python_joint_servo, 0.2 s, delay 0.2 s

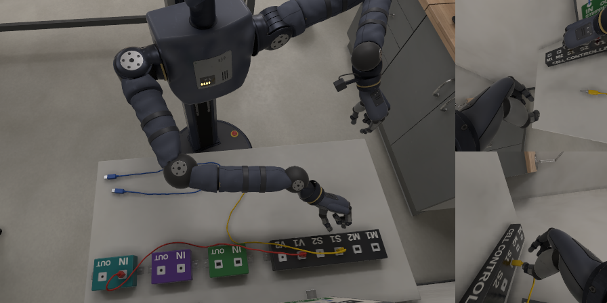R joints 78 0 -87 68 35 -39 0, 681 167 124, 70 -5 -71, 22 96 15, 14, tips 15 26 124, 16 68 126, 6 44 74, -10 40 66, -22 39 59. L joints -8 106 20 129 78 -68 61, 449 350 233, 0 0 -100, -98 -20 0, 11, tips 15 -28 124, 16 -65 125, 6 -43 74, -10 -40 66, -21 -39 59. Torso joints 686. Base. Camera 699 -212 985, -39 18 -90, 39 92 1
right.servo_j([1.365, 0.005, -1.511, 1.180, 0.612, -0.675, -0.007])
right.gripper.move(0.014)
right.move_thumb(0.015, 0.026, 0.124)
right.move_index(0.016, 0.068, 0.126)
right.move_middle(0.006, 0.044, 0.074)
right.move_ring(-0.010, 0.040, 0.066)
right.move_little(-0.022, 0.039, 0.059)
left.servo_j([-0.140, 1.855, 0.340, 2.251, 1.356, -1.185, 1.063])
left.gripper.move(0.011)
left.move_thumb(0.015, -0.028, 0.124)
left.move_index(0.016, -0.065, 0.125)
left.move_middle(0.006, -0.043, 0.074)
left.move_ring(-0.010, -0.040, 0.066)
left.move_little(-0.021, -0.039, 0.059)
torso.move(0.686)
base.move(0.000, 0.000, 0.000)

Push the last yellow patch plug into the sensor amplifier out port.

right.servo_j([1.287, 0.021, -1.379, 1.338, 0.429, -0.874, 0.313])
right.move_thumb(0.015, 0.027, 0.124)
right.move_index(0.016, 0.067, 0.125)
right.move_middle(0.006, 0.043, 0.074)
right.move_ring(-0.010, 0.041, 0.065)
right.move_little(-0.022, 0.040, 0.059)
left.servo_j([-0.139, 1.856, 0.341, 2.250, 1.358, -1.186, 1.062])
left.gripper.move(0.015)
left.move_thumb(0.015, -0.026, 0.124)
left.move_index(0.015, -0.068, 0.126)
left.move_middle(0.006, -0.044, 0.074)
left.move_ring(-0.010, -0.040, 0.065)
left.move_little(-0.022, -0.039, 0.059)
